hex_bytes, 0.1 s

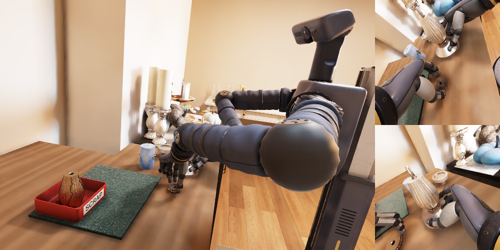R 41 369 798, -73 56 -38, -46 0 89, 41, tips 18 8 125, 17 85 126, 6 44 67, -10 41 60, -22 40 54. L 4 373 656, 0 100 0, 34 0 -94, 46, tips 15 -17 124, 24 -79 125, 6 -79 125, -10 -40 65, -21 -39 59. Camera 397, 3 26 97, 99 -11 0

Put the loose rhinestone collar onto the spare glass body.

800800800800800800BAC8008008008008008008008008008008008008008008007FE7FF81B8008008009478077CD7FC8008137FA8008207FB8008008007FF7FB7F3
